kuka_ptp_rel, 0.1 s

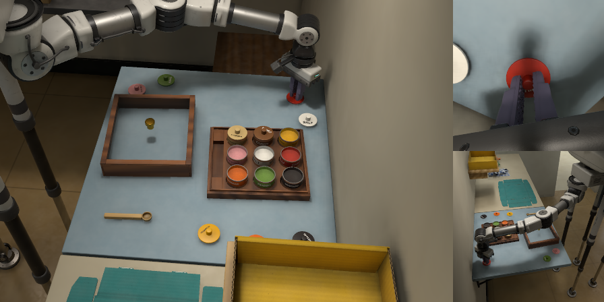R joints -33 89 101 46 83 81 131, 917 119 21, 0 0 -100, -59 81 0, 12. Torso joints 660. Base. Camera 573 -955 1026, 9 65 -75, 99 -11 2

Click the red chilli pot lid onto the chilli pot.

PTP_REL {A1 -0.20, A2 0.50, A3 -0.17, A4 0.49, A5 -0.16, A6 0.39, A7 -0.25}
GRIP(6.4)
